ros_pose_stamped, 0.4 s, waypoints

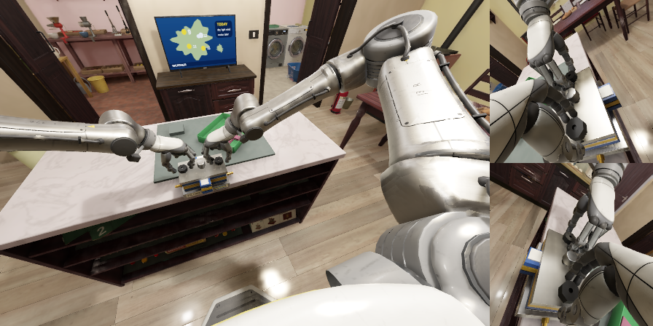R 593 -76 112, 1 -1 -100, 36 93 0, 43, tips 14 21 134, 26 80 135, 7 81 135, -11 44 71. L 599 64 112, 0 0 -100, -25 97 0, 43, tips 14 -21 134, 25 -81 135, 7 -81 135, -11 -44 71. Base. Head -19 46. Camera 133 -26 562, 66 -22 -72, -32 -95 0
right_pose: {position: {x: 0.5930, y: -0.0759, z: 0.1121}, orientation: {x: 0.181, y: 0.983, z: -0.003, w: 0.004}}
right_gripper: {position: 0.0431}
right_thumb: {thumb_x: 0.0137, thumb_y: 0.0211, thumb_z: 0.1342}
right_index: {index_x: 0.0261, index_y: 0.0803, index_z: 0.1350}
right_middle: {middle_x: 0.0072, middle_y: 0.0805, middle_z: 0.1351}
right_ring: {ring_x: -0.0106, ring_y: 0.0438, ring_z: 0.0710}
left_pose: {position: {x: 0.5985, y: 0.0637, z: 0.1121}, orientation: {x: 0.125, y: -0.992, z: -0.001, w: 0.000}}
left_gripper: {position: 0.0431}
left_thumb: {thumb_x: 0.0138, thumb_y: -0.0214, thumb_z: 0.1339}
left_index: {index_x: 0.0255, index_y: -0.0808, index_z: 0.1353}
left_middle: {middle_x: 0.0066, middle_y: -0.0805, middle_z: 0.1353}
left_ring: {ring_x: -0.0107, ring_y: -0.0436, ring_z: 0.0709}
base: {forward: 0.0000, left: 0.0000, turn_left: 0.000}
head: {pan: -0.325, tilt: 0.798}

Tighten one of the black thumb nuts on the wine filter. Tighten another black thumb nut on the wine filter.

right_pose: {position: {x: 0.5934, y: -0.0747, z: 0.1131}, orientation: {x: -0.061, y: 0.998, z: -0.005, w: 0.001}}
right_thumb: {thumb_x: 0.0139, thumb_y: 0.0212, thumb_z: 0.1342}
right_middle: {middle_x: 0.0072, middle_y: 0.0806, middle_z: 0.1351}
right_ring: {ring_x: -0.0106, ring_y: 0.0438, ring_z: 0.0711}
left_pose: {position: {x: 0.5955, y: 0.0625, z: 0.1122}, orientation: {x: 0.364, y: -0.931, z: 0.000, w: 0.000}}
left_thumb: {thumb_x: 0.0138, thumb_y: -0.0217, thumb_z: 0.1339}
left_index: {index_x: 0.0255, index_y: -0.0809, index_z: 0.1359}
left_middle: {middle_x: 0.0066, middle_y: -0.0807, middle_z: 0.1354}
left_ring: {ring_x: -0.0107, ring_y: -0.0438, ring_z: 0.0706}
base: {forward: 0.0000, left: -0.0001, turn_left: 0.000}
head: {pan: -0.324, tilt: 0.798}
